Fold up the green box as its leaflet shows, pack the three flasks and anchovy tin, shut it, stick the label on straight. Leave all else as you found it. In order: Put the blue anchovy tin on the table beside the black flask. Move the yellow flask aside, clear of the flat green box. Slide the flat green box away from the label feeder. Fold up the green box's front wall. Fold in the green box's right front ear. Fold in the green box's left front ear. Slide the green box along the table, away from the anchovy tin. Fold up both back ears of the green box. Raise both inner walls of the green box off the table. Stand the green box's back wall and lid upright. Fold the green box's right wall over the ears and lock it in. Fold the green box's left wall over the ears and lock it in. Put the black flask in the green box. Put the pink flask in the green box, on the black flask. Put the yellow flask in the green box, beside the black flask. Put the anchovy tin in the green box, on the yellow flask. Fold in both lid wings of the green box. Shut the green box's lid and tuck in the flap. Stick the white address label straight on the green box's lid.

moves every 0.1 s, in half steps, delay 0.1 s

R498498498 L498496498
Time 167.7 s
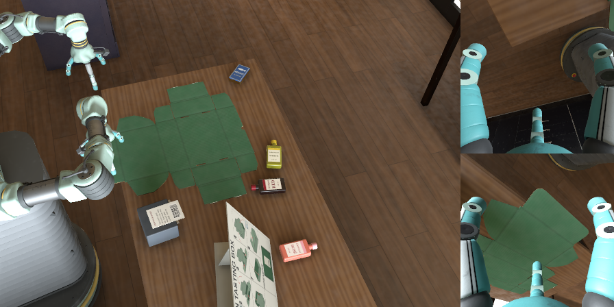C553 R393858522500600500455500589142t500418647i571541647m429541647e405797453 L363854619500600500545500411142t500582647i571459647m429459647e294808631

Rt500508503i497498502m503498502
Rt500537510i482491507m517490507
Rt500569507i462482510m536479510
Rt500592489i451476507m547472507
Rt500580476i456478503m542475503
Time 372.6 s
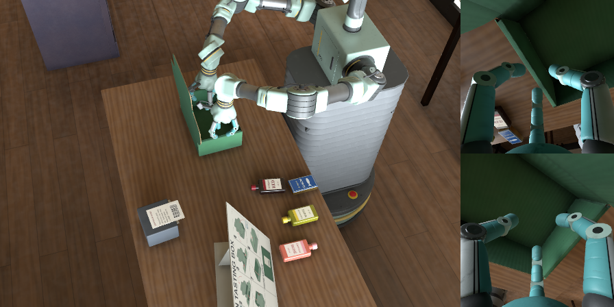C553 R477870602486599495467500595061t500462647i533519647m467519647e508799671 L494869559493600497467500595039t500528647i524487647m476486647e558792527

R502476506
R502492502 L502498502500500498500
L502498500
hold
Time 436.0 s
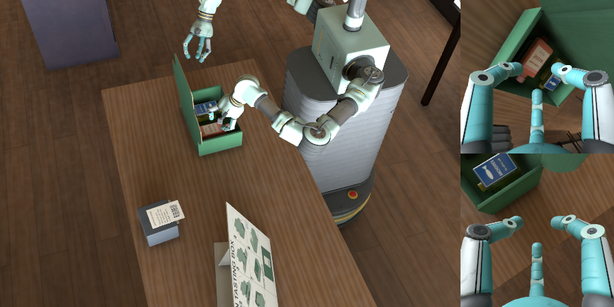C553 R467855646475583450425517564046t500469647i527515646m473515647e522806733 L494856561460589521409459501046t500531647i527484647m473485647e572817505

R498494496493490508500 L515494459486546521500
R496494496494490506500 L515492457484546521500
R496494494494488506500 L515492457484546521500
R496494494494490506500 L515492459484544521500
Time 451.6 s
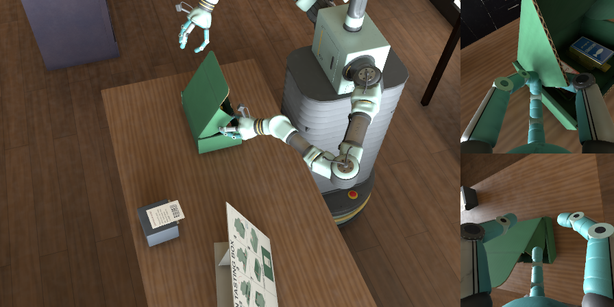C553 R461826631455579458535559573065t500460647i535520646m465521646e525777716 L495865559415543531516465592004t500517646i505497645m495495646e597841493

R511474455495550484500
R520480447495550486500
R524486444495552486500
R527488440495552486500
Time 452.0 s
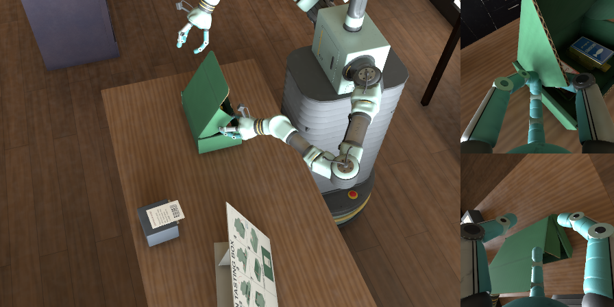C553 R462821625453583468559556558065t500460647i535520646m465521646e525770705 L495865559415543531516465592004t500517646i505497645m495495646e597841493

R529490434495548488500
R532490426495542490500 Li475512482
R538492415497534492500
R543494401496526494500
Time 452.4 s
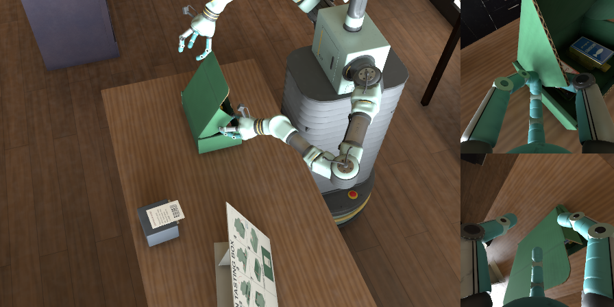C553 R466820613452586480577552537065t500460647i535520646m465521646e526764687 L495865559415543531516465592004t500517646i505497645m495495646e597841493

R551496385498516496500
R553498382
R541498409
R526498448
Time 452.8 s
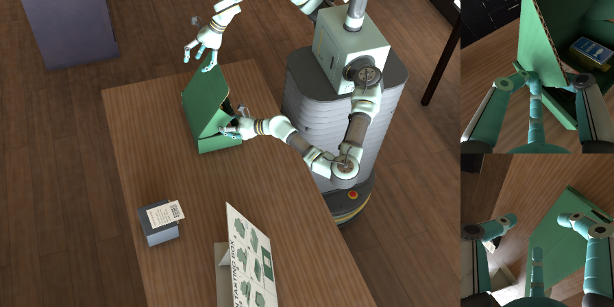C553 R473820598453587484582550529065t500460647i535520646m465521646e527763673 L495865559415543531516465592004t500517646i505497645m495495646e597841493

Li476514482
hold
hold
hold
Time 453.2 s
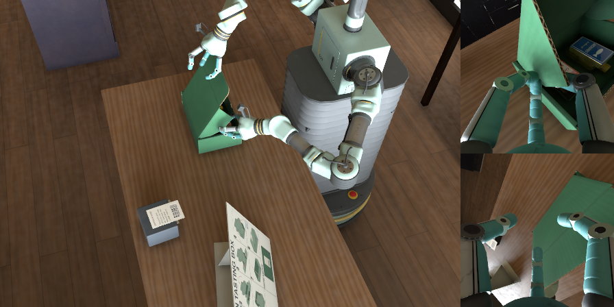C553 R476820591453587484582550529065t500460647i535520646m465521646e528763667 L495865559415543531516465592004t500517646i505497645m495495646e597841493

hold
hold
R500496504
hold
hold
R502498504
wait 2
R519500513500502498500e508492503
R537504521500504496500
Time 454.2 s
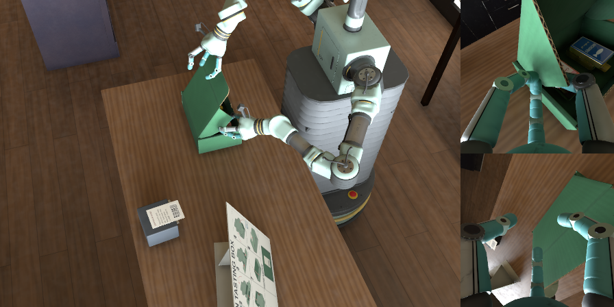C553 R476820592453587484582550529065t500460647i535520646m465521646e529763668 L495865559415543531516465592004t500517646i505497645m495495646e597841493

R552508528
R558510530502504494500
R556516528503504492500
R552524526505504488500
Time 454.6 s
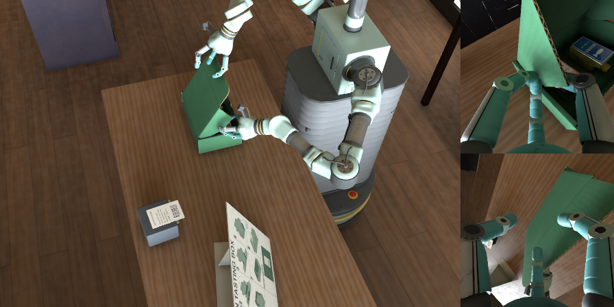C553 R483821595454588485583548527065t500460647i535520646m465521646e531760671 L495865559415543531516465592004t500517646i505497646m495495646e597841493

R547536520505502486500
R539546517505500482500
R529554512505500480500
R517560509507500481500 Lt500482491
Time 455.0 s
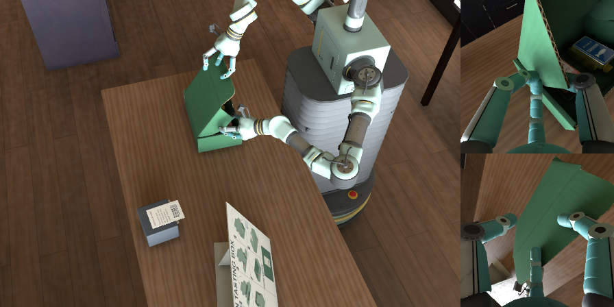C553 R490827598461591488587541527065t500460647i535520646m464518646e531760673 L496866559416543532517465592003t500517646i505498646m495496646e597841493

R506566504507500481500m501505501
R496568502508498479500
R486568499508498479500i501504501m500507502
R478566496507500481500m499506502
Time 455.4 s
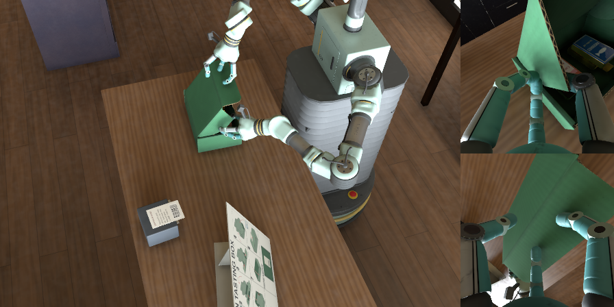C553 R491837598473596491591529529063t500460647i534519646m466519646e525766671 L496866559416544532516465592003t500517646i505498646m495496646e597842493

R474562494505500484500m499506501
R476556494503500490500i502503502m499503500
R482542497500498494500m499498499
Ri503500502
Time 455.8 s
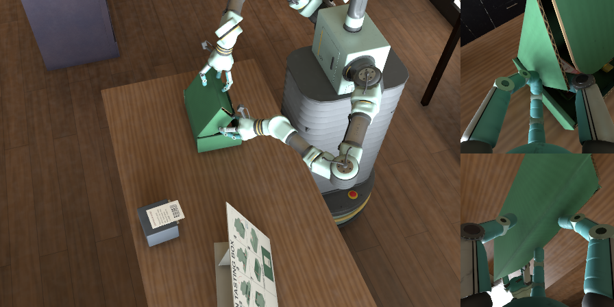C553 R488844598480598494593521529067t500460647i534524646m465524647e522771667 L495866559416543532517465592003t500517646i505498646m495496646e597841493

Rm500497500
Ri501497501
Ri501495501
hold
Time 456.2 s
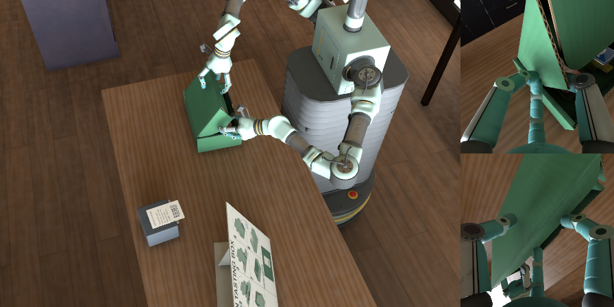C553 R487846597481598494593520529068t500460647i536526647m464521647e521773666 L495866559416544532516465592003t500517646i505498646m495496646e597841493

Ri500494500m500499500 Lt500491496i487507492m512508492
Ri500493500 Lt500501500i499500500m501500500
Ri500492499 Lt500502500i501499500m499499500
Ri500492499 Lt500502500i503498500m498499500
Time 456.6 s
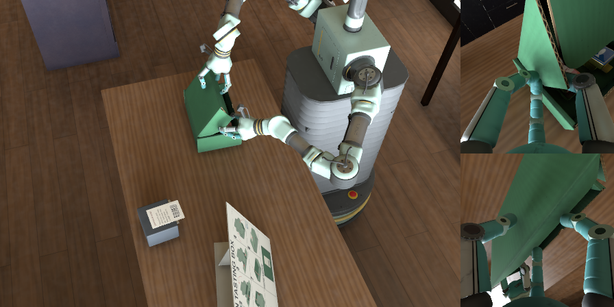C553 R487846597481598494593520529067t500460647i536523647m464521647e521773666 L496865559416544532517464592007t500519646i506497646m493494647e597841493

Ri499492499 Lt500503500i503498500m498499499
L502500502t500508500i510494500m490495499
Lt500507500i512493500m487494499
Lt500503500m488495500
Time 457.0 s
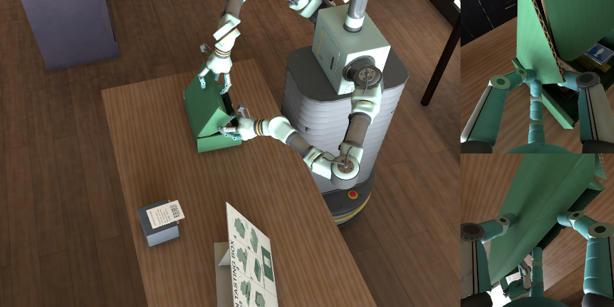C553 R487846597480598494593520529066t500459647i537519647m464520647e521773666 L496866559416543533518464592022t500525646i513493646m486491646e597841493

Ri498496500 Lt500497500m494498500
Ri498497500 Lm498500501
hold
hold
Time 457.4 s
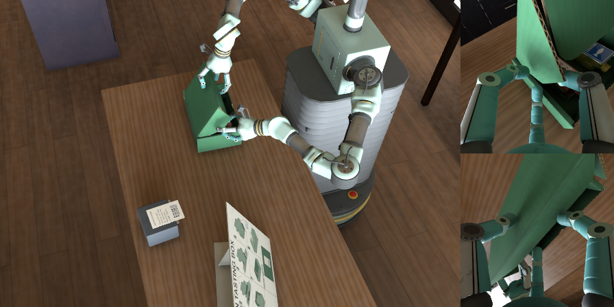C553 R487846597480598494593521529066t500459647i536519647m464520647e521773666 L496866559416543533518464592029t500522646i519489646m480489647e597841493

Ri498498500
Ri497498500
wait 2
L502500502494514498500t500509500i508495500m493496500
L506502502490526497500t500517500i515491500m485491500
Rt500501500i498498500 L514506501488530497500t500524500i521487500m479488500
Ri498498500 L524510502490526497500t500523500i521488500m479488500
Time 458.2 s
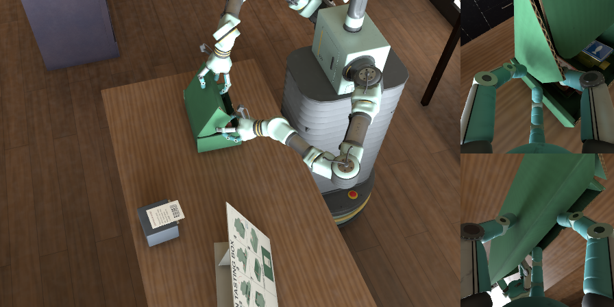C553 R487846597480598494593521529066t500459647i535520647m464520647e521773667 L496866559419545537522466591042t500530646i525486646m475486647e598839493

Ri498498499 L535514491m484491500
R500500502i498498499 L544512473
L548502449502502498500
L547494433504498494500
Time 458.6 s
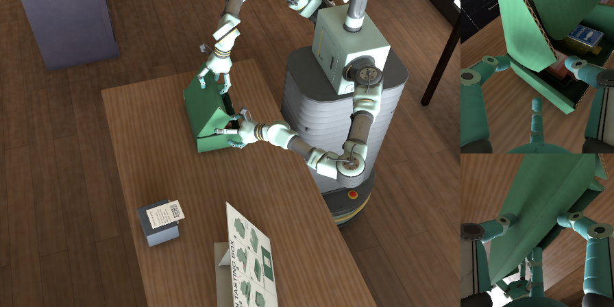C553 R487846597480598494593521529066t500459647i535520646m464520647e521773667 L500868558423547543532469590088t500552646i545474646m455474647e602835491

R500500502500500500500 L533488432511496487500
Ri498498500 L520488445516492477500
L505488464522490470500
L496490480525486464500
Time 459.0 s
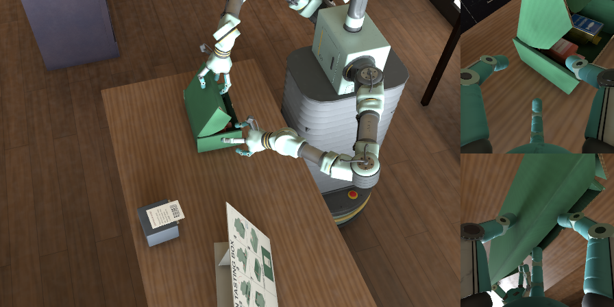C553 R487846597480598494593521529066t500459647i535521646m464520647e521773666 L506868548425550544529464589090t500552646i546474646m454473647e611831488

L491490489527484462500
L490492493527482460500e467482506
Rt500502499i499497500 L490492495527482460500
L488492495525480460500
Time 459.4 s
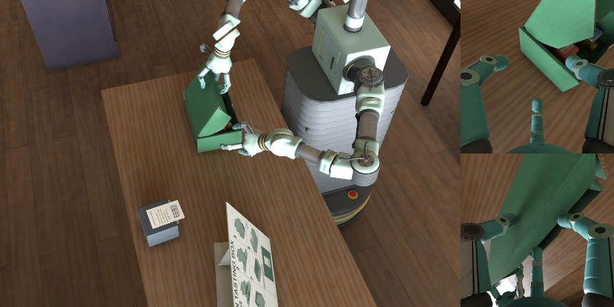C553 R487846597480598494593520529066t500459647i535521646m464520647e521773666 L506867545432557546513447584090t500552646i546474646m454473647e609828488

L488492493525480460500
L488492493525480460500
Ri500497501 L488492493523480460500
L488492493523478460500
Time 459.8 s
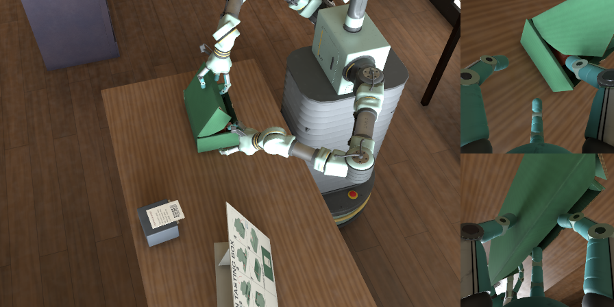C553 R487846597480598495593520529066t500459646i535521646m464520647e521773666 L504867543441565548491435576090t500552646i546474646m454473647e604825489

L488492493521478457500
Rt500501500i500497500 L488494493521476457500
L488492493519476457500
Ri501497500 L488492495517476459500
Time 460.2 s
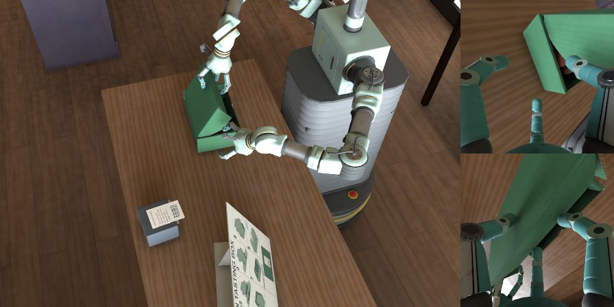C553 R487846597480598495593520529065t500459646i535521647m464520647e521773666 L502866542452572550464431563090t500552646i546474646m454473647e597823492

L488494495517476459500
Rt500502501 L488494499515474459500
Ri501497500 L488498505513474457500
L489502515513474457500
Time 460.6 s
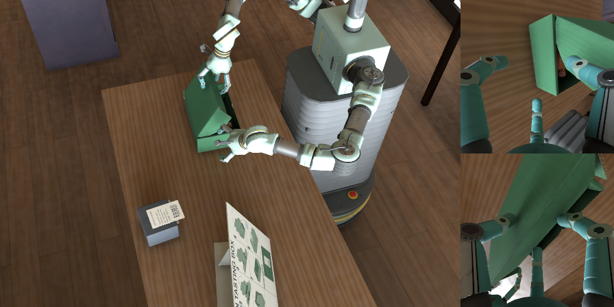C553 R487846597480598494593520529066t500459647i535520647m464520647e521773666 L500866541462577552442437551090t500552646i546474646m454473647e591820494

Rt500502500 L490506525511474457500
L490510531511472459500
L489510535509472459500e443486532
Rt500502499 L491510535509472459500e447486532
